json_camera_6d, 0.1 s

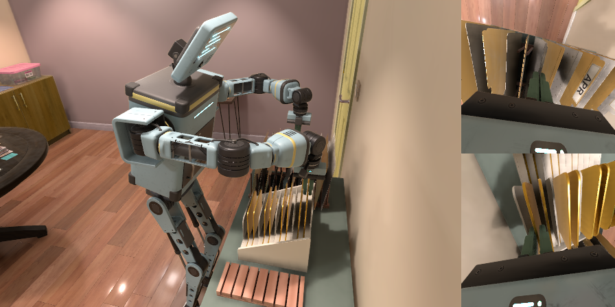R 292 143 1133, 6 87 50, -96 -9 26, 8. L 334 -91 1505, 0 86 51, 96 14 -23, 1. Base. Camera 1686, -5 -87 -49
{"right": {"position": [0.292, 0.143, 1.133], "rotation": [-0.266, 0.492, -0.829, -0.962, -0.085, 0.258], "gripper": 0.008}, "left": {"position": [0.334, -0.091, 1.505], "rotation": [0.269, -0.495, 0.826, 0.963, 0.138, -0.231], "gripper": 0.001}, "base": [0.000, 0.000, 0.000]}

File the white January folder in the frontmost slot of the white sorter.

{"right": {"position": [0.292, 0.141, 1.131], "rotation": [-0.266, 0.493, -0.829, -0.962, -0.086, 0.258], "gripper": 0.009}, "left": {"position": [0.334, -0.096, 1.502], "rotation": [0.269, -0.495, 0.826, 0.963, 0.135, -0.232], "gripper": 0.000}, "base": [0.000, 0.000, 0.000]}
